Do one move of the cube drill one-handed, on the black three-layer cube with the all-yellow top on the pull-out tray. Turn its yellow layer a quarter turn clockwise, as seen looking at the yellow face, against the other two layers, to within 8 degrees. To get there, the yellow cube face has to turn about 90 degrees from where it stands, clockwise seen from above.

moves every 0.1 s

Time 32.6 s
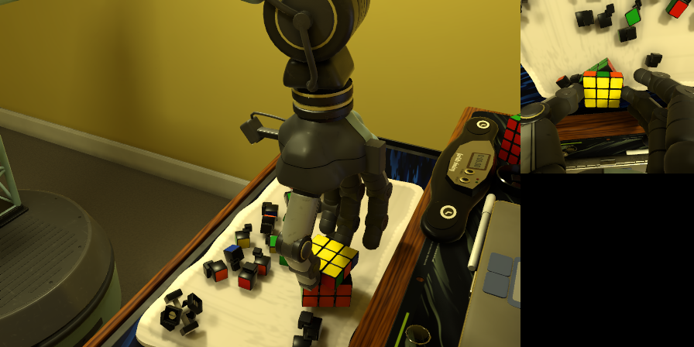C532 R517600365510600497559496580052t500455676i530546678m500530680r470546678e420471407

R500514500m500492498
R499509500t500507499m500491498
R500505500t500506499
hold
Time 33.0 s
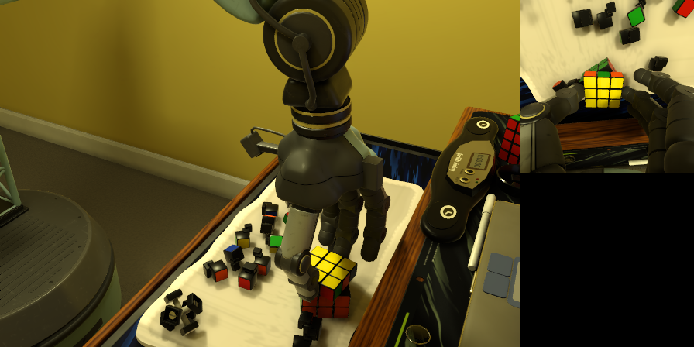C532 R517603365510600497560496580052t500455676i530546678m500530680r470546678e421473407

R500500500
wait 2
Rt500503500m500495499
Rt500499500m500499500
Rm500501500
Rt500499500i500501500r500501500
Rt500499500i500502500m500501500r500502500
R499500500i500503500m500501500r500503500
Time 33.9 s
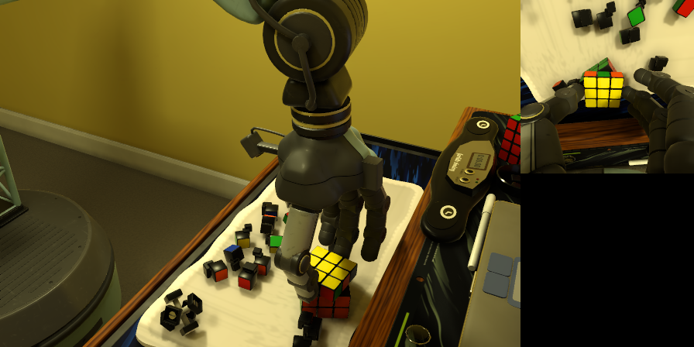C532 R517603365510599497560496580055t500453676i530547678m500532680r470547678e421473407

R496500501499500501500t500496500i500505500m500504499r500505500
R493501502499500502500i500503500r500503500
R492501503499500503500t500498500i500501500r500501500
R492500501499500503500i500499500r500499500
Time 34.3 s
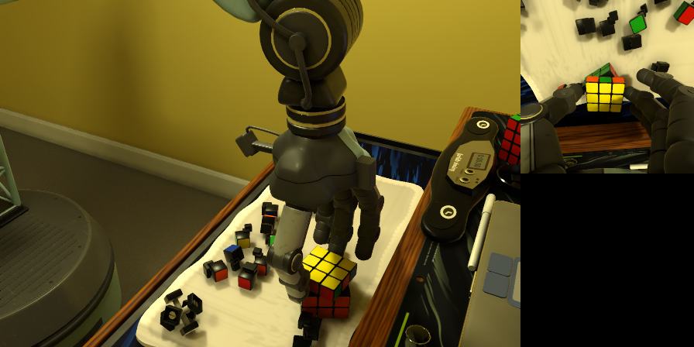C532 R515604366507600496560499580062t500450676i530551678m500536680r470551678e421472408

Rt500501500i500498500r500498500
R498500500i500497500r500497500
Ri500497500r500497500
hold
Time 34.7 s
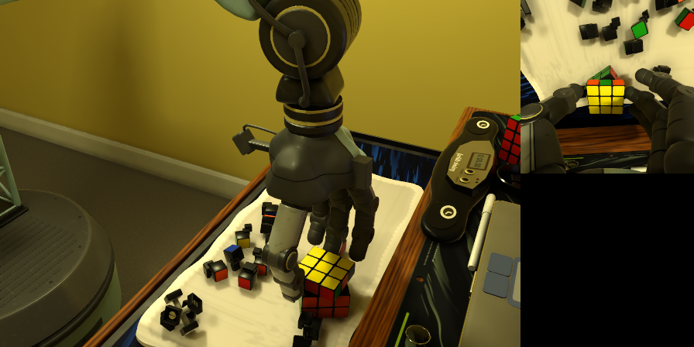C532 R514604366506600496560500580062t500451676i530548678m500536680r470548678e421471408

Ri500498500
Rt500510500m500490499
hold
Rm500488498
Rt500510500m500485496
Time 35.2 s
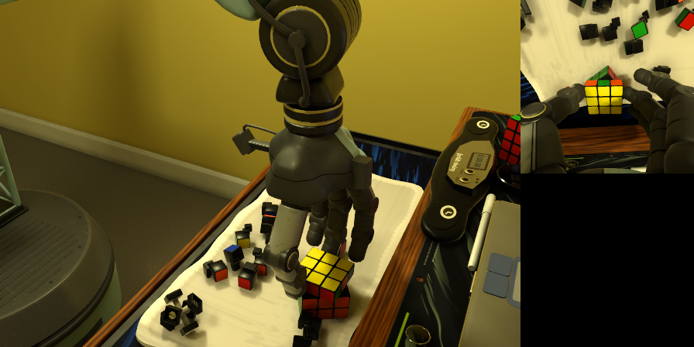C532 R513604366506600496560500580052t500456676i530547678m500532679r470547678e421471408

Rt500514499
Rt500518498m500485496
Rt500522497
Rt500523495m500485496
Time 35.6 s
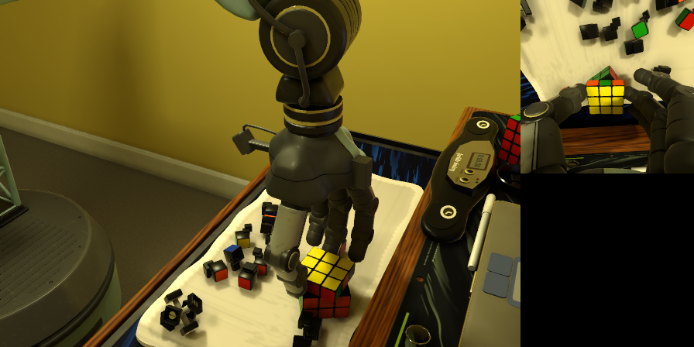C532 R513604366506600496560500580051t500460677i530547678m500535680r470547678e421471408

Rt500523494m500484496
hold
hold
R500492500
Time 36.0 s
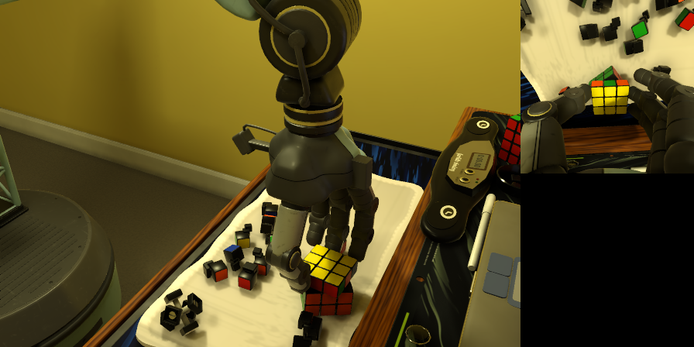C532 R513604366506600496560500580050t500467676i530547678m500540680r470547678e421471408

R500483500500501500500
R500476500500505500500
R501475500500510500500
R503478499500515500500
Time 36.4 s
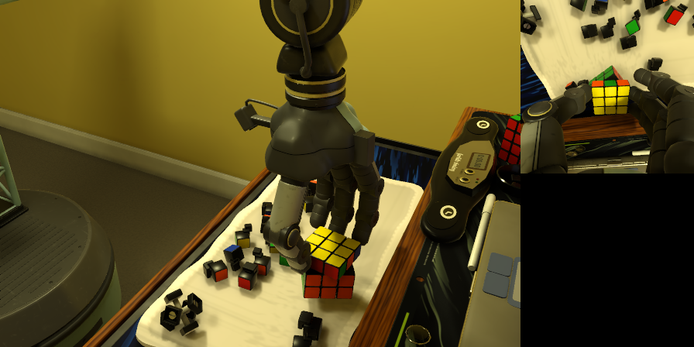C532 R514596366506600495564500577050t500467676i530547678m500541680r470547678e420466410

R504483497500519500500
R506489496500520500500
R508493494500520500500
R511498493500520500500
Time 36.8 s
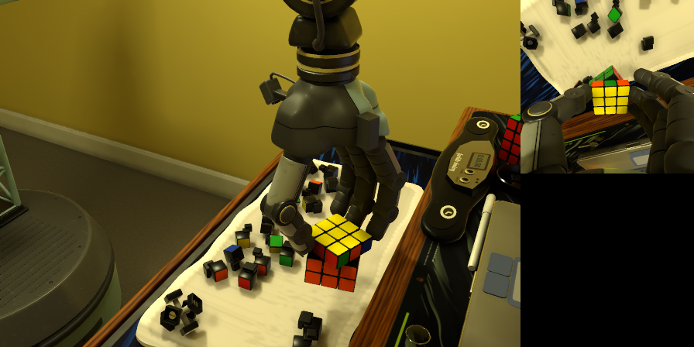C532 R516590364504600494585500553050t500467675i530547678m500541680r470547678e423465414

R514500491500519500500
R513501491500512500500
R510502493
R505501496
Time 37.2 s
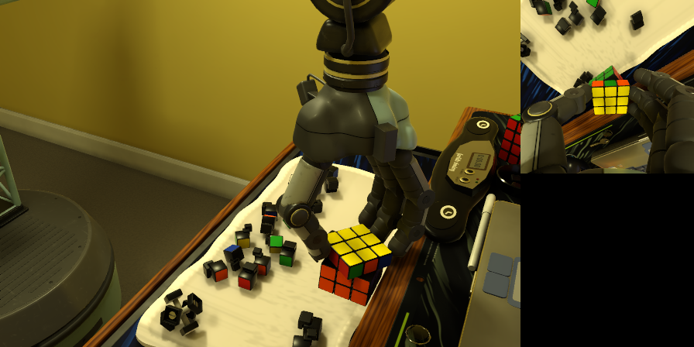C532 R521590361502600494593500537050t500467675i530547678m500541680r470547678e427472415

R502500499
hold
hold
R500499499500506502500
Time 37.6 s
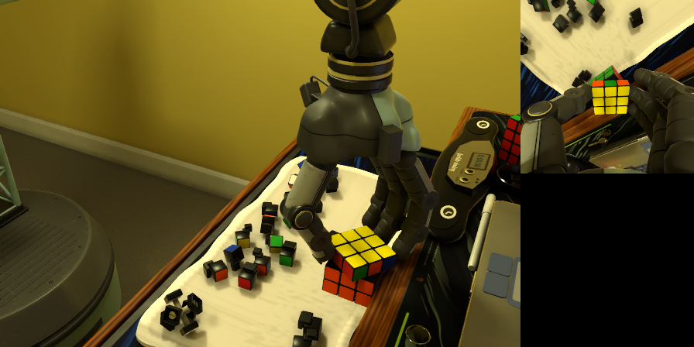C532 R522590360503600493593500537050t500467675i530547678m500541680r470547678e428473415

R501499498501513503500
R502500500501516502500
R501500501500515501500
R501499501500509501500
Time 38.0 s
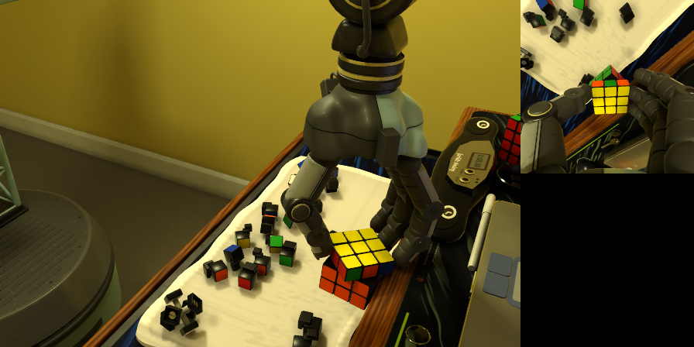C532 R522590360499600494598502520050t500467675i530547678m500541680r470547678e431476417

hold
R500500499
hold
R500500499500501499500
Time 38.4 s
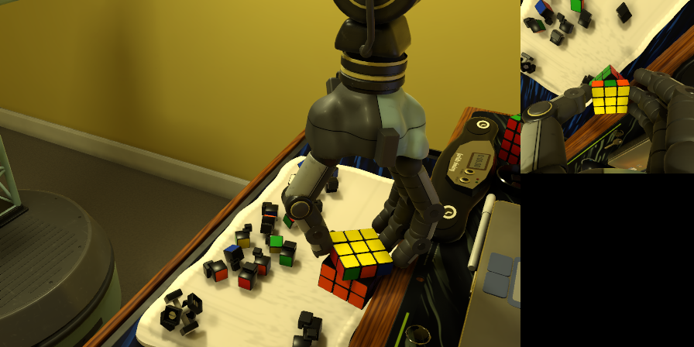C532 R522590360498600495599503514050t500467675i530547678m500541680r470547678e431477417

R501500500500508500500
R502500500499515500500
R503500501499517500500
R503499501499516500500
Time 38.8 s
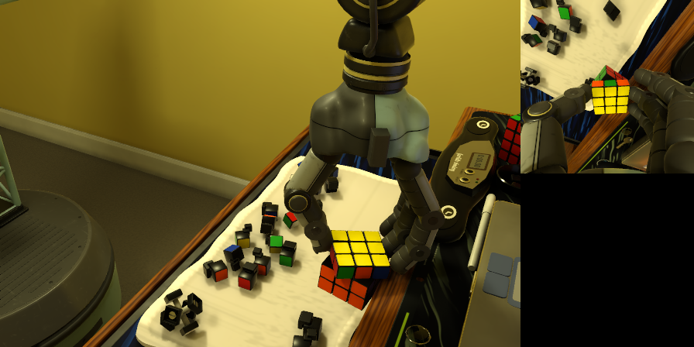C532 R523590361497600495600503494050t500467675i530547678m500541680r470547678e433477419

R502500501500511500500
R501500500500504500500
hold
hold
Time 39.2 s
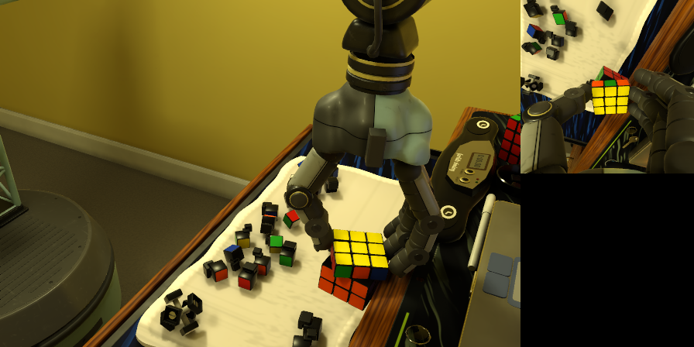C532 R523590361496600495599503488050t500467675i530547678m500541680r470547678e434478419

R501499501499506500500
R502500501498513500500
R504500501498518500500
R504500500499521500500
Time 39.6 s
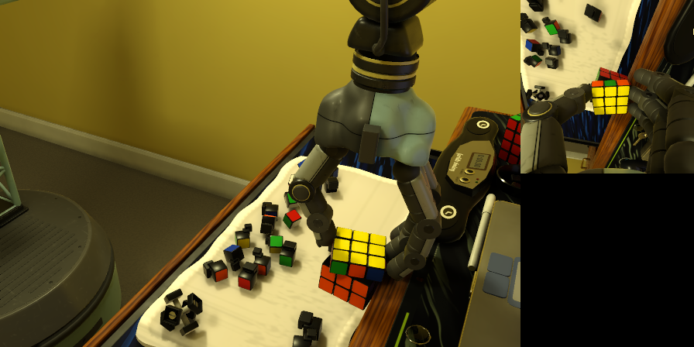C532 R524590361494600494594503467050t500467675i530547678m500541680r470547678e435479421

R504500500499523500500
R503500500499522501500
R502499500499517501500
R501500499500512500500
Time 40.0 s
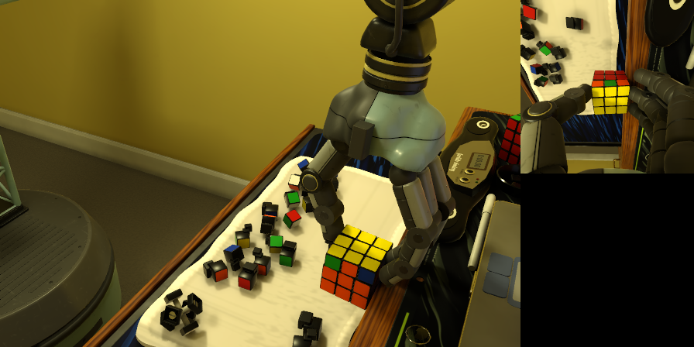C532 R525590361492600495581504442050t500467675i530547678m500541680r470547678e438484423

hold
R500499499500502500500
hold
hold
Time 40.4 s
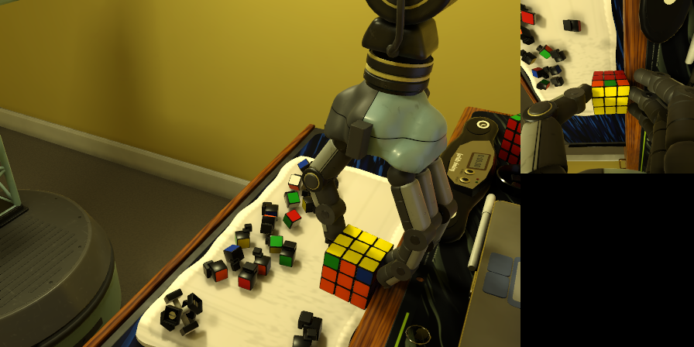C532 R525590361492600495579504439050t500467675i530547678m500541680r470547678e438485423

R498500502500498499500
R495499505499494498500
R491498507500483497500
R489498507500471496500
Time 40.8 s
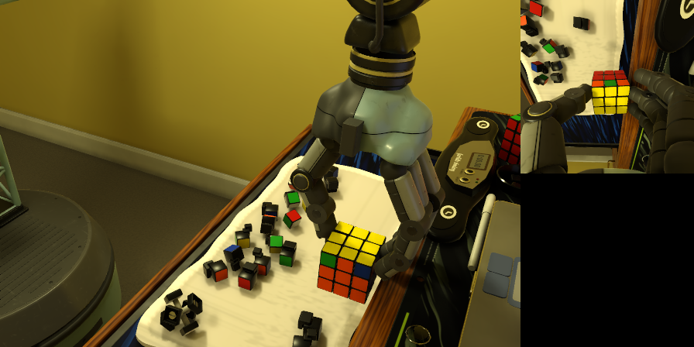C532 R523590363496600494589501454050t500467675i530547678m500541680r470547678e436478423

R488499505500462496500
R488498505500457495500e474472483
R489499503500456496500e473480479
R491499500499456497500
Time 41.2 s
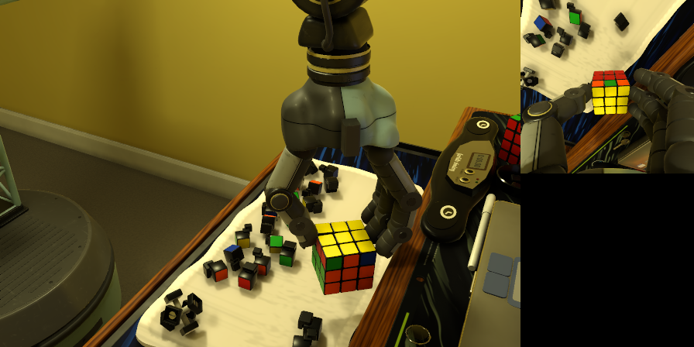C532 R518590364506600494599495516050t500467675i530547678m500541680r470547678e426466417

R494501499500457498500
R495501498500458499500
R496502495500458500500
R498503495500458500500
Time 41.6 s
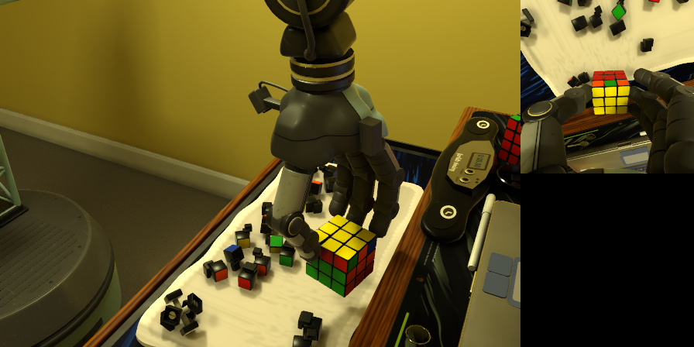C532 R517590363510600499569494572050t500467675i530547678m500541680r470547678e418466408

R499505495500460500500
R499508495500467500500
R500510497500476500500
R500514499500487500500
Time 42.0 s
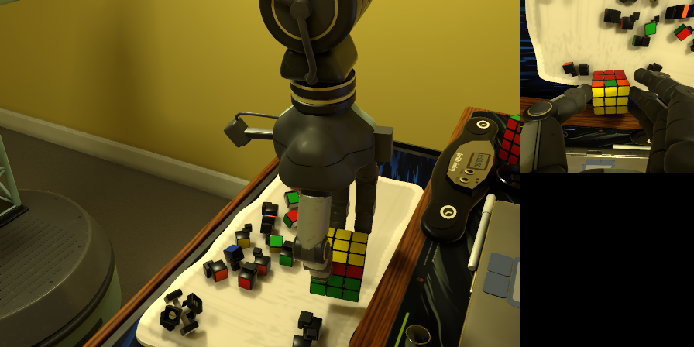C532 R516594362509600503534494594050t500467675i530547678m500541680r470547678e415473402

R500516500
R500517500
R500516499
R500513500
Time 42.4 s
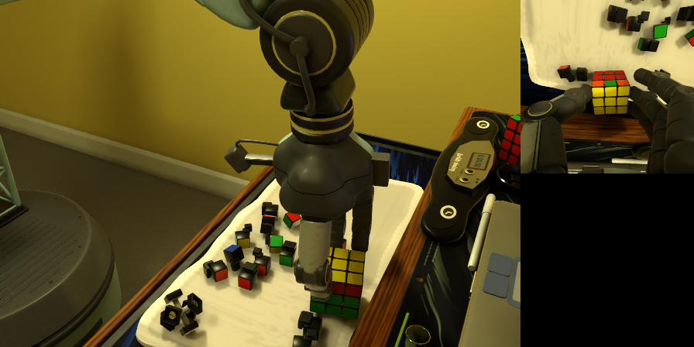C532 R516602361509600503531494595050t500467675i530547678m500541680r470547678e416478401

R500510500
R500505501
hold
hold
